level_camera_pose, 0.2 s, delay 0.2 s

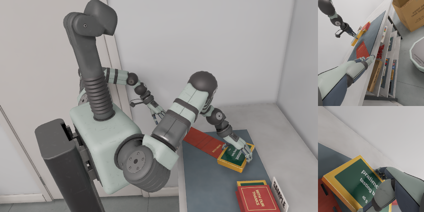R 248 735 725, 0 100 1, 82 1 -57, 81, tips 13 -19 98, 18 96 100, 3 94 103, -10 94 100. L -95 747 1035, 0 100 0, -80 0 59, 40, tips 57 -74 73, 29 -121 81, 4 -132 82, -19 -122 82. Base. Camera 799, -6 53 85, 99 11 0
R562684431500600501582501443081t500500500i500500500m500500500r500500500 L476687509500600500420500559040t500500500i500500500m500500500r500500500 B500500500

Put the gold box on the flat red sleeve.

R560683435499600501599501486081t497502500i500492503m500493501r501496501 Li500498497r500498497
